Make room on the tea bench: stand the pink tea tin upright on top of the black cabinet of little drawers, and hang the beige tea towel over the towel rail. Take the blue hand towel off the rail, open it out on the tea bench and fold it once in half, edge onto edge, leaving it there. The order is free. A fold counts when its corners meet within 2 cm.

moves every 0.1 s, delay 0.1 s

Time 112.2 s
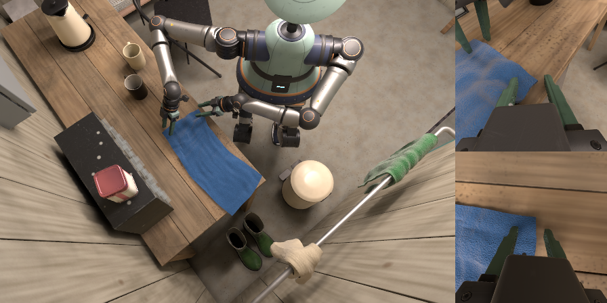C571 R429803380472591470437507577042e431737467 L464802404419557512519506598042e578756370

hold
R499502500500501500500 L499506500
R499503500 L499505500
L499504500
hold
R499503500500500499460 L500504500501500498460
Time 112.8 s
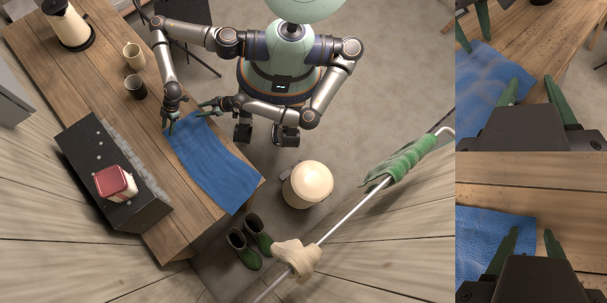C571 R429803380472591469437507578042e431737467 L464802404419558512519506598042e578756370

R499503500500500499460 L500504499501500498460
R500503500500500499460 L500504501501500499464
R500503500
hold
hold
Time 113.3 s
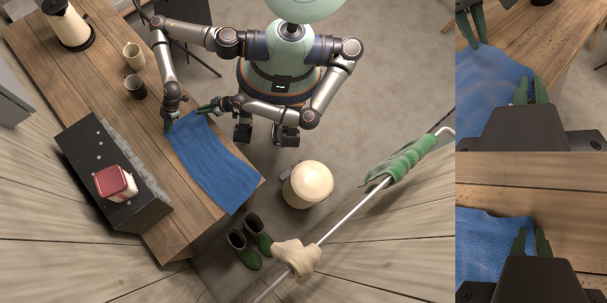C571 R429803380472591469438507578011e431737468 L464801404419557512519506598005e578756370

hold
hold
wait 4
R500503501 L501502501
R500500501 L501499501
R500495501 L500493501
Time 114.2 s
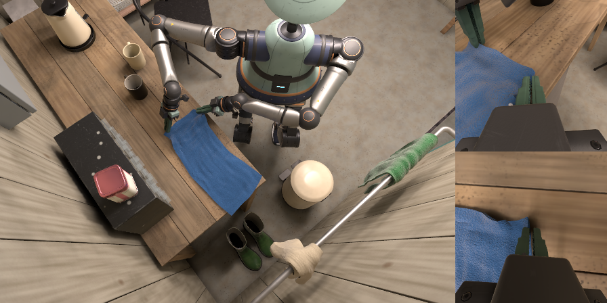C571 R429802380472591469438508578005e431737468 L464801404419558512519506598002e578756370

R500491501 L500488501
R499491501501500500500 L500487501
R499492500 L500491500
L500495500
R500498500
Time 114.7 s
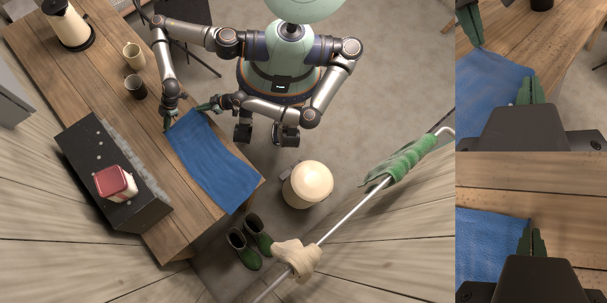C571 R429798380473591470437507578003e432737468 L464796404420559512519505598002e578752369

hold
hold
R499500502 L500499500
R498500504
R497499507 L500498500
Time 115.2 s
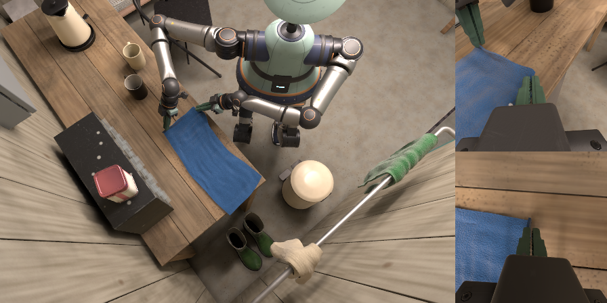C571 R429798381473591470437507578003e432737469 L464796404420558513519505598002e578751369

R495499509 L500497499
R495499510e505503512 L500497500
R496499509e505504510 L500498500
R498499505e503503506
L500499499
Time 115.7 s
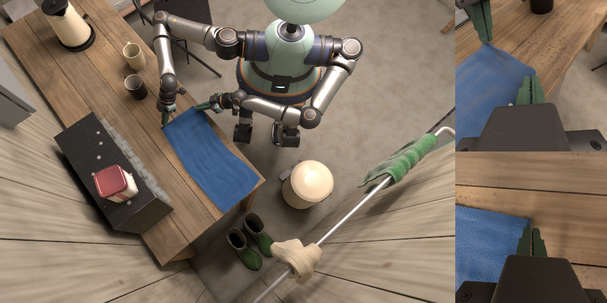C571 R427797385473591469437507578003e434738474 L464794404420558513519505598002e578751369

R501498498500500501500 L502499497500499499500
R504495495 L504496495500497499500
R508489491501500503500 L508492490501494498500
R512484487501500504500 L511488486502491497500
R517479481501500504500 L513484482503489496500
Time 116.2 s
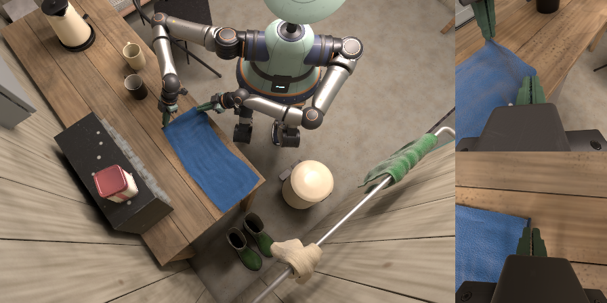C571 R429793383470591470437504578003e433738472 L466792401421560508513504599002e579749368

R521476476501500504500 L515480481503488496500
R525475471500499504500 L516478479502487496500
R527473468499499504500 L516477479501486496500
R529473466498500503500 L516477480501487496500
R530473465498500503500 L516476480501487496500e506487496
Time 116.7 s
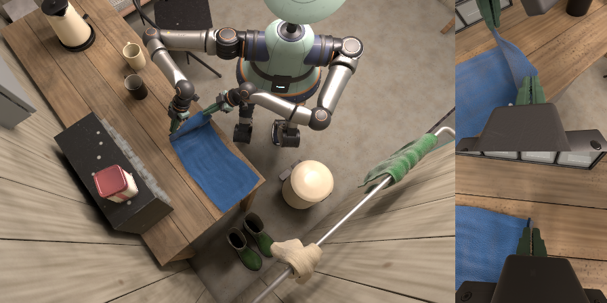C571 R442780367463588470437500577003e427734449 L474780390425566492490500599002e584743364

R530473464498499503500 L516476480501487495500
R528475466498499503500e510483450 L515478482501488496500
R523480473498499502500 L512481485500490497500
R517484480498500501500 L509486489500493498500
R509491489499500501500 L505493493500496498500
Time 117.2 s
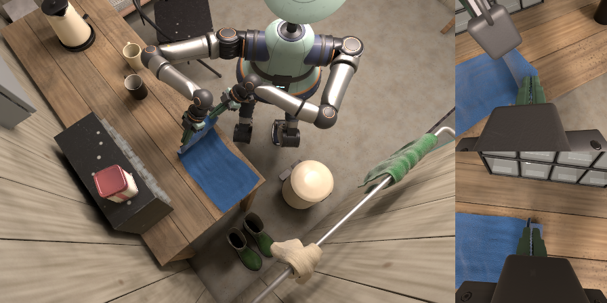C571 R456767350459585467436500577003e430727422 L482769381433571479469500595002e586735362

R504496495 L502497497500498499500
L500499499
hold
hold
hold
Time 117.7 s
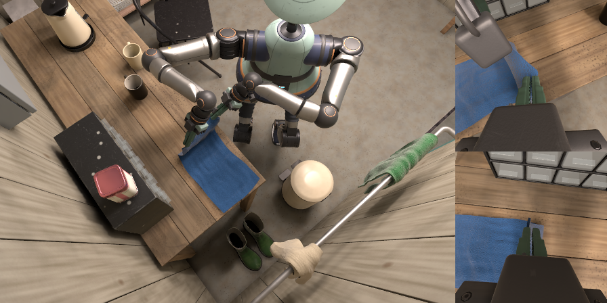C571 R458765348459585466436500577003e432725417 L483767380434572477467500594002e587733362

R500501500
hold
hold
hold
hold
hold
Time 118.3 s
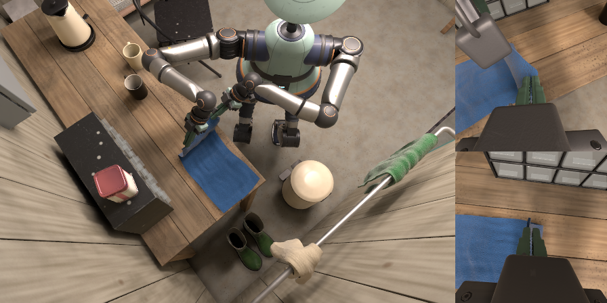C571 R458765348459585466436500577003e432725417 L483767380434572477467500594002e587733362

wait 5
R500499499 L501500499500499500500
R501495498 L502496497500498500500
R502490497 L504491494500497499500
R503481494499500500500 L507483490501495498500
R505473490499500501500 L510476484502493497500
R508470486499499502500 L513472480502491497500
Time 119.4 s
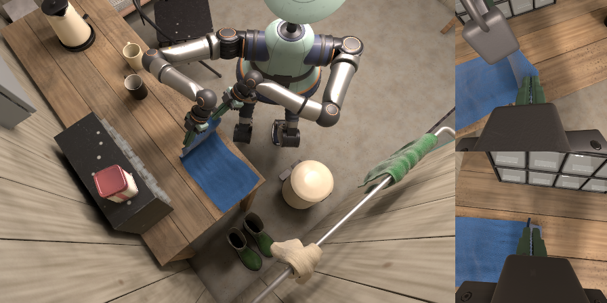C571 R459759346459584465436501577003e433724416 L485762376437573474462500592002e587730362

R511471482 L516473476502489496500
R514482479499500501500e515484480 L519483474502487496500
R518494476498500502500e517482480 L520494473502485496500
R521507472e517490478 L522507472502483496500
R522518470498499502500e519499474 L524517470502482497500
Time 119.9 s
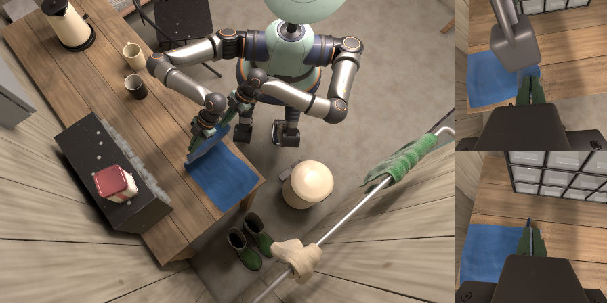C571 R466749334456582464436500577003e440715405 L495753363450579464441500581002e591722362

R522529469498499502500e520506473 L523527470501483498500
R524534468 L524532471501483499500
R523536469498499501500 L524533472501483500500
R523538468498499502500 L524535471500482500500
R524538468498500502500 L524535471500482499500
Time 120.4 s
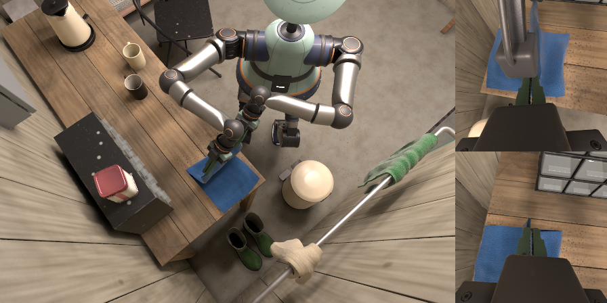C571 R479766317454580461435500576003e452718390 L507769346465580452418500558002e597727359

R524538468498500501500 L525535471500482499500
R523537469498499501500 L524534473500483500500
R521536470498499501500 L523533474500484500500
R520534472498499501500 L521531476501485499500e504520500
R517529477 L518527480501487499500
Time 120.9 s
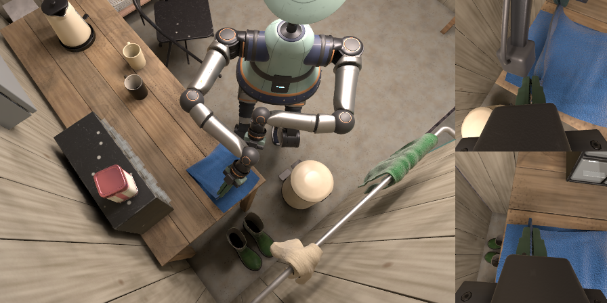C571 R491787300452578459435500576003e468728376 L520787330483580443404500529002e602736357

R513524482499499501500 L515524484500490500500
R509520486 L511520488500492500500
R507516489 L508515491500494500500
R505512491 L506512494500495500500
R503508494 L504508496
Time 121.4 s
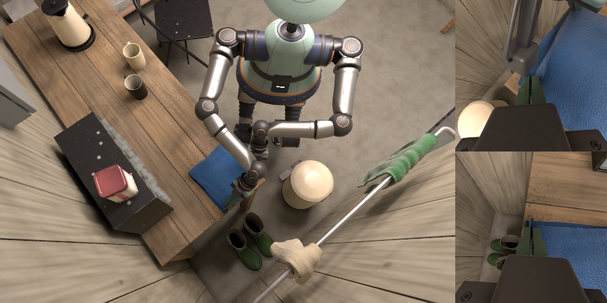C571 R497798292452577458434500576003e481736371 L526798323492581441401500514002e603743358

R501505497 L502504498
R500504498 L501502499500499499500
hold
hold
hold
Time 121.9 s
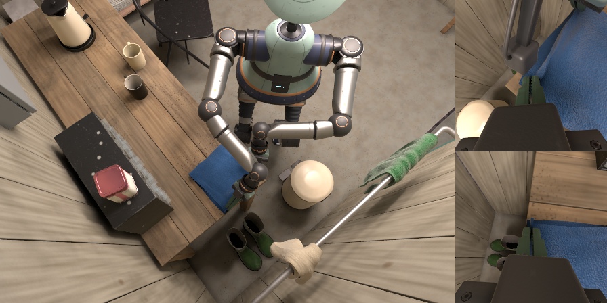C571 R498799291451577458434500576003e484737371 L527800322493580441401500511002e602744358

R500503499499500500521 L501500501501501500522
hold
R499502500500500499500
hold
hold
R501500500 L499500500
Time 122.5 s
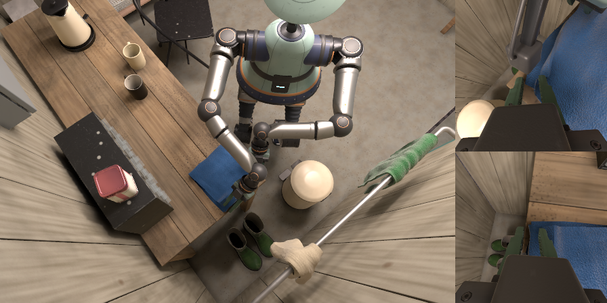C571 R497800291452577458435500576024e483737371 L527800322493581441401500512024e603744358

hold
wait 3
R501499499 L501499500
R502498498 L502498500
R504495497 L505495499
R506490496 L508490499
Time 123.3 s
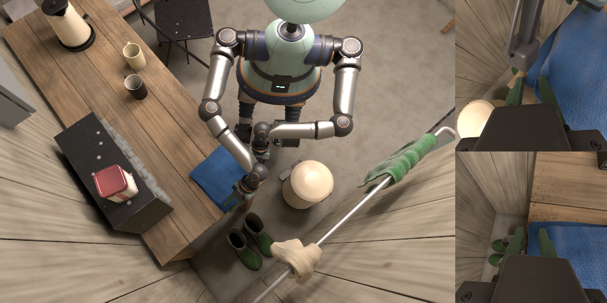C571 R498799290452577458435500576024e484737371 L528799322493581442401500512024e603744358

R508482499 L509483502500501500500
R510474504 L508476508501503500500
R513467511 L507471516501507499500
R514462518 L506470525501511499500
R512460524 L504473529502513500500
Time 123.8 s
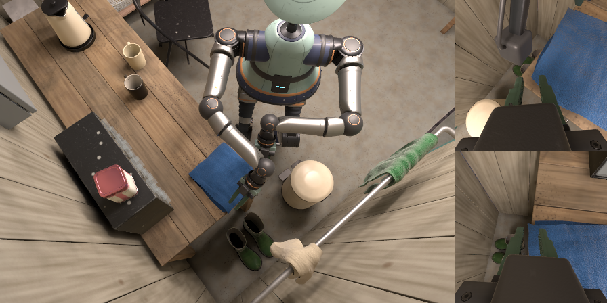C571 R504786293452577458435501576024e485731370 L532787327489581443402500520024e610738356

R507462528501500500500 L503478528502512500500
R498466532502499499500 L502485521502509499500
R487472536503499498500 L501491512501505499500
R478478539504500497500 L500496505500502500500
R471481541505500496500
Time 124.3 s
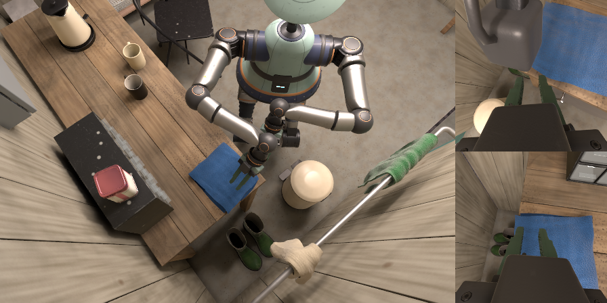C571 R503768310454579459434500575024e475720375 L534778338480583447407500536024e616732356

R468483541505499495500e457489527
R467484541505499495500e459486532
R468484541505500496500
R467484542505500496500e464490538
R468484542505499496500e467490541
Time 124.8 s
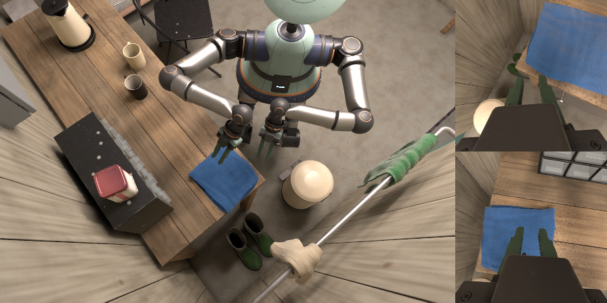C571 R487758332462585465433500574024e452714391 L534778338480583447407500536024e616732356

R468483542505499495500e468496543
R468484541505500495500
R468484541505500496500
R469484540505499496500
R469483540505499496500
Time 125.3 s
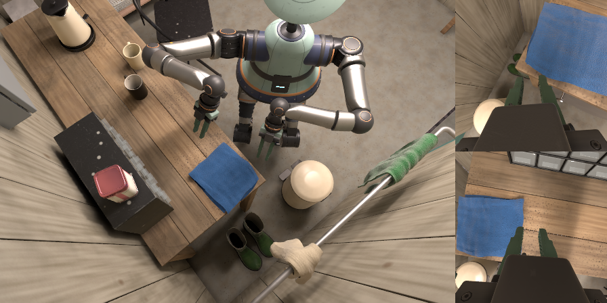C571 R472750353469590470432500573024e436713414 L533778338480583447407500536024e616732356

R472486535504499496500
R479489527503500497500
R487493517503500499500
R493496508
hold
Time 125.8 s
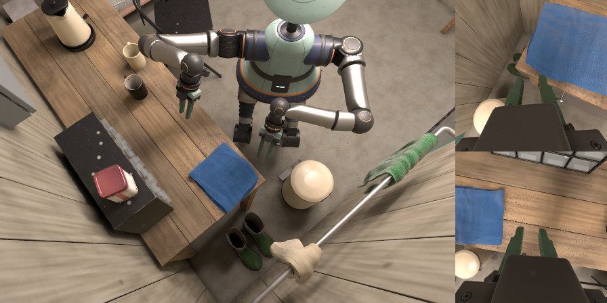C571 R459742370475594476430500572024e430719430 L534778338480583447407500536024e616732356

hold
R500500500
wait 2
R503503495500500500532
R506505489500499501500
R511509479500498503500
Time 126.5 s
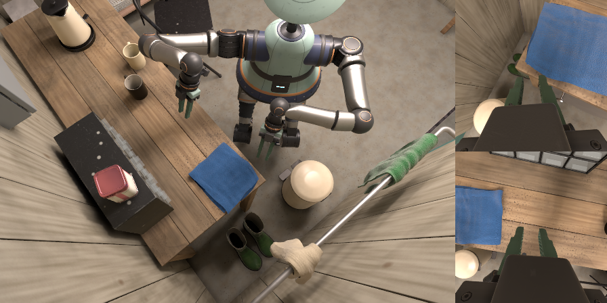C571 R459743369475594476431500572026e430719429 L533778338480583447407500536024e616732356

R516513470500497505500
R520517461499496506500e514488467
R522518457499496506500e518487464
R523519455499495506500
R524520454499495506500
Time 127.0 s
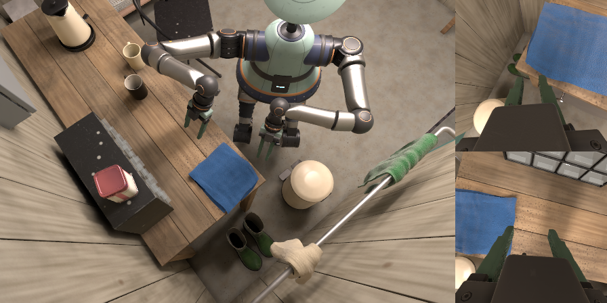C571 R467750352468591475427493568056e436714414 L533778338480583447407500536024e616732356

R524520454499495507500
R524519453499495507500
R524518454499495506500
R524519455499495507500
R524519455499495507500
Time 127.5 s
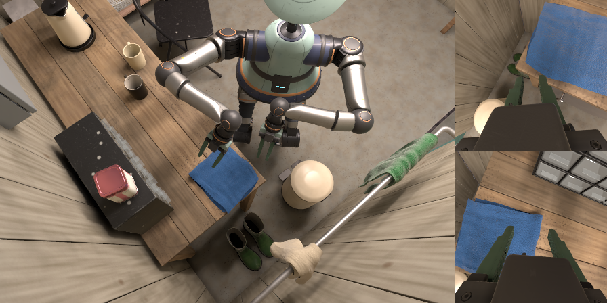C571 R480761327459587471423484561056e451713392 L534778338480583447407500536024e616732356

R523519454499495506500
R523519455499495506500
R523520456499496506500
R520523461499496505500
R516527467499497504500
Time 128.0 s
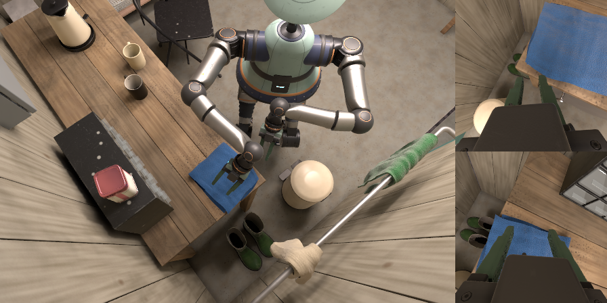C571 R492772303451581467420474555056e474718376 L534778338480583447407500536024e616732356

R511531474499498502500
R509534481499499501500
R506531486
R505525489
R502516493
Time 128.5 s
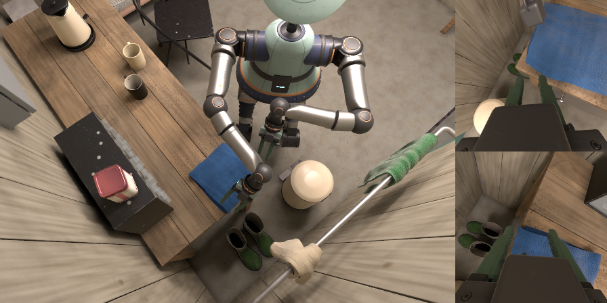C571 R499788290448578465420471552056e490730370 L534778338480583447407500536024e616732356

R501509497
hold
hold
R500500500
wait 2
R500502500
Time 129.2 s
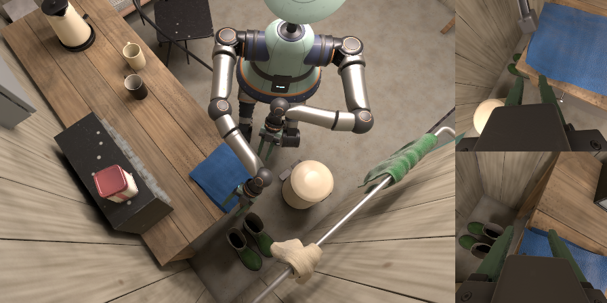C571 R499793288449578465420471552056e493733369 L534778338480583447407500536024e616732356

R499505500
R498510501
R497513502
R496514503
R494512503
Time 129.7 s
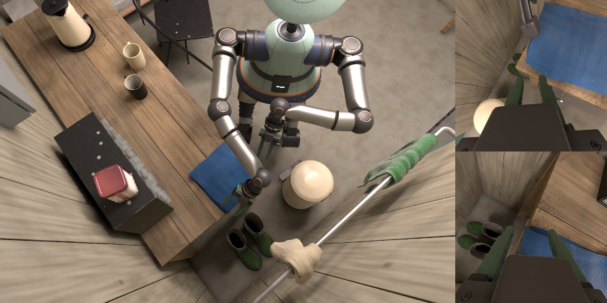C571 R499797289449578465420471552056e493735369 L534778338480583447407500536024e616732356

R492509503
R492505503
R492502503
R491500503
R491500503
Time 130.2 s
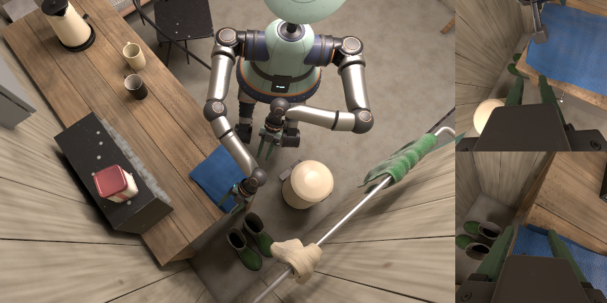C571 R495801290449578465420471552056e488736370 L534778338480583447407500536024e616732356

R492500503
R493500502
R495500502
hold
hold
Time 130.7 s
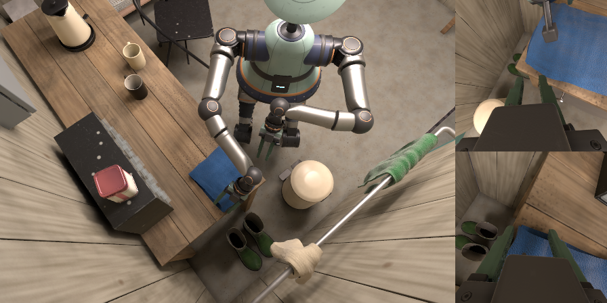C571 R491801292449578465420471552056e484735371 L534778338480583447407500536024e616732356

R500500500
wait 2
R501499499
R502499499
R504497498
R506493498
R508486499
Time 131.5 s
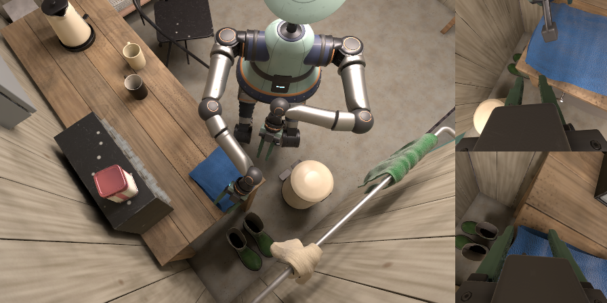C571 R491800291449578465420471552056e485735371 L534778338480583447407500536024e616732356

R509480501
R512473505
R515469509
R517467512
R517467514
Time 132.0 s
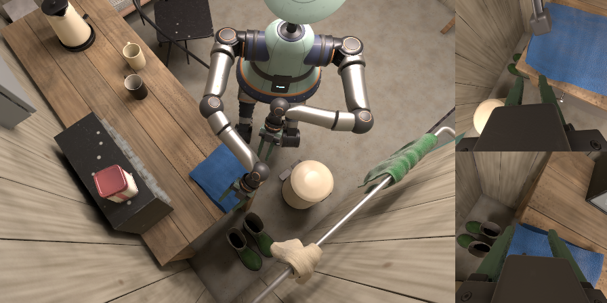C571 R497788293449578465420471552056e486728371 L534778338480583447407500536024e616732356

R516472513
R512480510
R507489506
R503495502
hold
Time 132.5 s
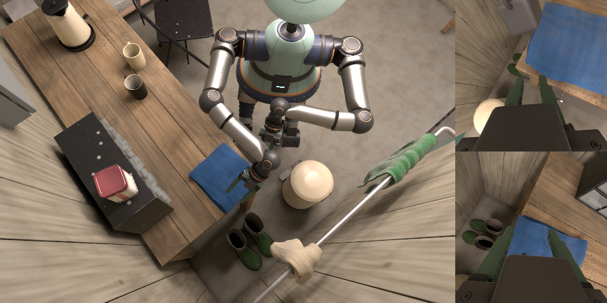C571 R505775299449578465420471552056e486721371 L534778338480583447407500536024e616732356

hold
hold
R495501503
R489503507
R478505512
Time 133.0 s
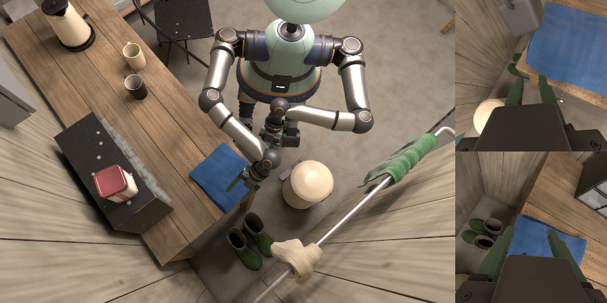C571 R504775300449578465420471552056e486720372 L534778338480583447407500536024e616732356

R469508517
R462510522
R458511524
R455511526
R455512527
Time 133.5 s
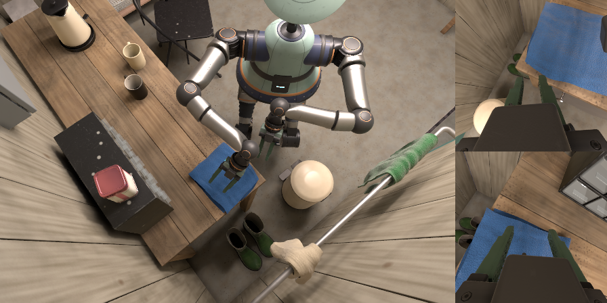C571 R485780311449578465420471552056e467720379 L534778338480583447407500536024e616732356

R457511525
R458511524
R462512522
R470514518
R478516513
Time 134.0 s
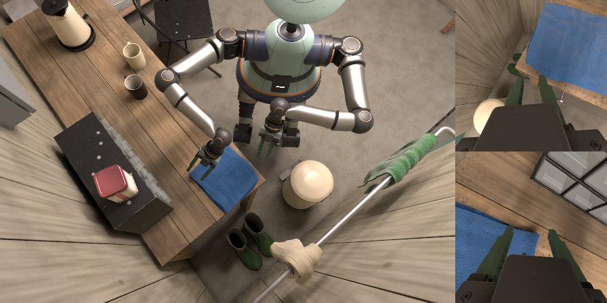C571 R463786324449579465420471552056e446723394 L533778338480583447407500536024e616732356

R485517509
R490516506
R493515505
R494513505
R494511505
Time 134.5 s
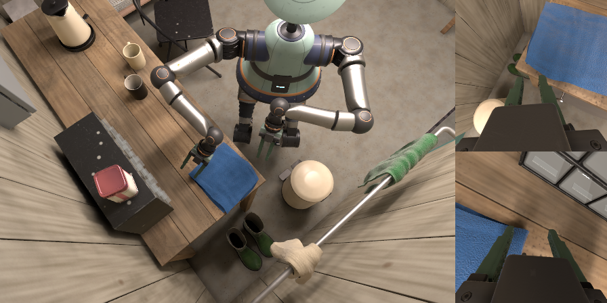C571 R456795328449578465420471552056e441727400 L534778338480583447407500536024e616732356

R495508504
R497506503
R498504502
R498503501
hold
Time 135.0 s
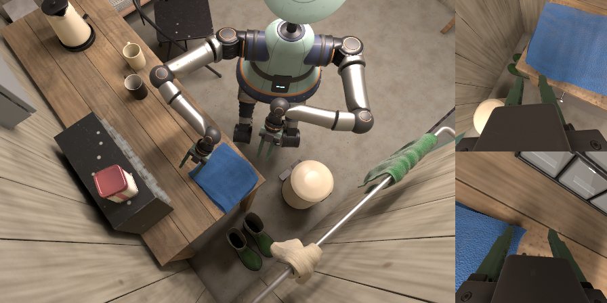C571 R454798330449578465420471552056e440728402 L534778338480583447407500536024e616732356

hold
hold
R500498500
R501494499
R505490496500501499500
R510487492499503497500
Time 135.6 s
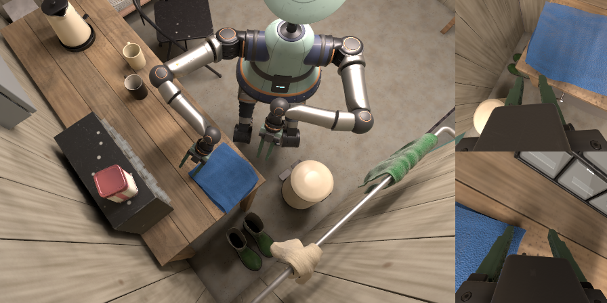C571 R454797330449579465420471552056e439728402 L533778338480583447407500536024e616732356

R518489487498505495500
R525494483497507492500e515494482
R531499480497510489500
R536502477496511487500
R536506477496511488500
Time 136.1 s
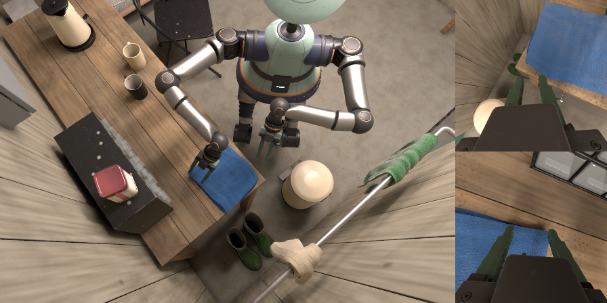C571 R467793321456584468425485564056e446726394 L534778338480583447407500536024e616732356

R531507479497510489500
R524509484498507492500
R515510490498504495500
R507511495498502497500
R502511498
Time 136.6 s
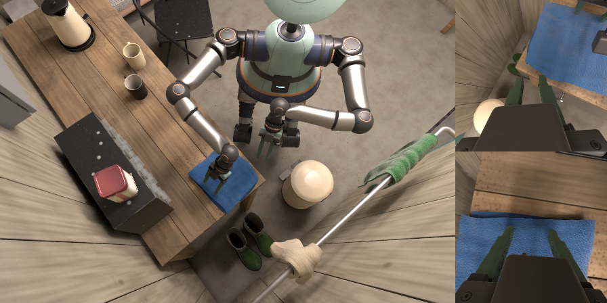C571 R480798312465588469433500574056e456729384 L534778338480583447407500536024e616732356

R500509500
R500506500
hold
hold
R500501500
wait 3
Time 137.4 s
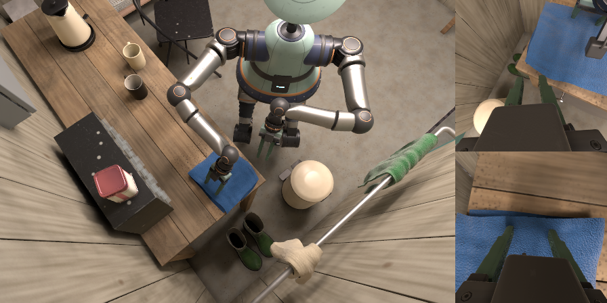C571 R480801312465588468433500574056e456731384 L534778338480583447407500536024e616732356

R499501501
R498501502
R497500503
R496500504
R495501504
R495501504
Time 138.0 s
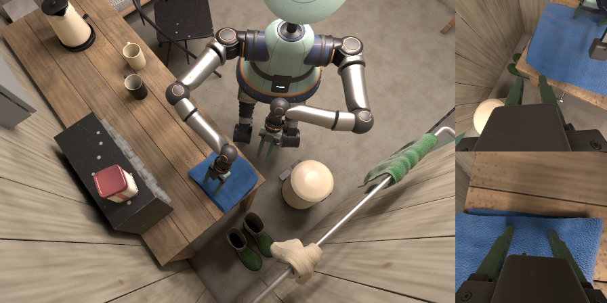C571 R479801313465588468433500574056e455731385 L534778338480583447407500536024e616732356

R495501504
R496501503
hold
hold
hold
R500498500
